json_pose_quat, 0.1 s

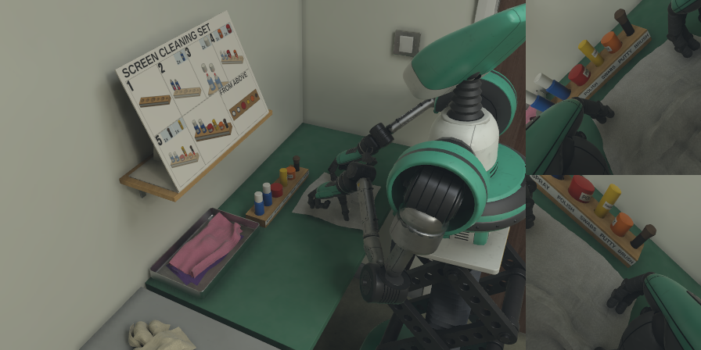R 397 -249 15, 1 1 -100, 100 9 1, 50, tips 15 13 124, 23 78 125, 6 78 125, -10 40 64, -21 39 58. L 373 -65 30, 1 0 -100, -99 14 -1, 96, tips 15 12 123, 24 -106 124, 7 -106 125, -10 -40 66, -21 -39 60. Base. Camera -90 1070 1029, 43 -70 -57, -87 -49 -5
{"right": {"position": [0.397, -0.249, 0.015], "rotation": [0.002, 0.676, 0.737, 0.007], "gripper": 0.050, "thumb": [0.015, 0.013, 0.124], "index": [0.023, 0.078, 0.125], "middle": [0.006, 0.078, 0.125], "ring": [-0.010, 0.040, 0.064], "little": [-0.021, 0.039, 0.058]}, "left": {"position": [0.373, -0.065, 0.030], "rotation": [0.001, -0.655, 0.756, -0.003], "gripper": 0.096, "thumb": [0.015, 0.012, 0.123], "index": [0.024, -0.106, 0.124], "middle": [0.007, -0.106, 0.125], "ring": [-0.010, -0.040, 0.066], "little": [-0.021, -0.039, 0.060]}, "base": [0.000, 0.000, 0.000]}

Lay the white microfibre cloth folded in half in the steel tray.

{"right": {"position": [0.398, -0.250, 0.013], "rotation": [0.004, 0.676, 0.737, 0.009], "gripper": 0.061, "thumb": [0.015, 0.008, 0.124], "index": [0.024, 0.085, 0.125], "middle": [0.006, 0.085, 0.125], "ring": [-0.010, 0.040, 0.066], "little": [-0.021, 0.039, 0.059]}, "left": {"position": [0.374, -0.065, 0.028], "rotation": [0.001, -0.655, 0.756, -0.002], "middle": [0.007, -0.107, 0.125], "little": [-0.021, -0.039, 0.059]}}
